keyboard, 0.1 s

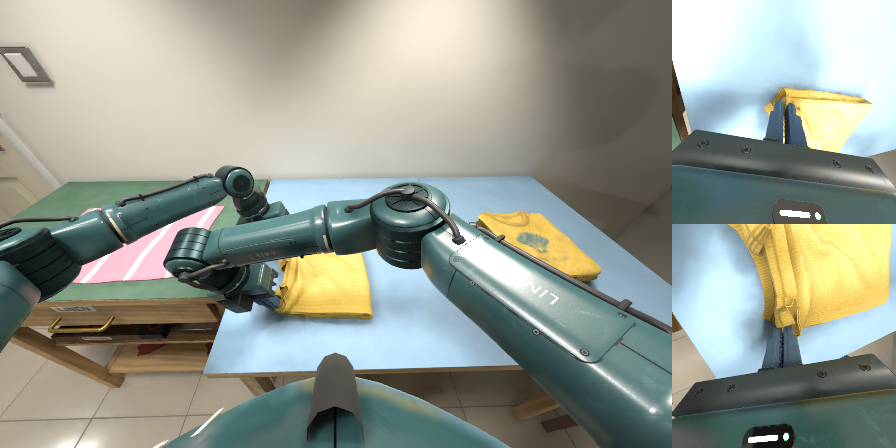R -134 449 260, 34 93 16, 94 -34 -5, 3. L -138 447 422, 34 94 1, 94 -34 1, 4. Base. Head 0 41. Camera 625, 0 66 75, 100 0 0

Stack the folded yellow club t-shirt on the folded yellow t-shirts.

R> z4
